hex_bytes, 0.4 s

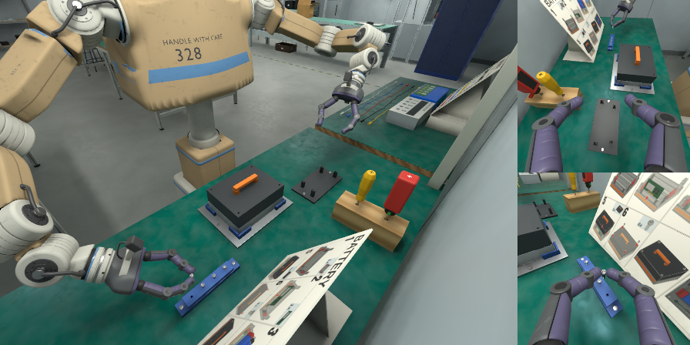R -142 480 243, 85 50 14, 17 0 -99, 6, tips 0 -11 146, 0 11 146. L 235 335 649, -45 64 -62, -81 0 58, 62, tips 0 40 146, 0 -39 146. Base. Camera 578, 1 63 78, 100 -2 0

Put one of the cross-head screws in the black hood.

AC35189C5800800800FFF8008008008008008008018037FE800800800813800800800800800800800800800
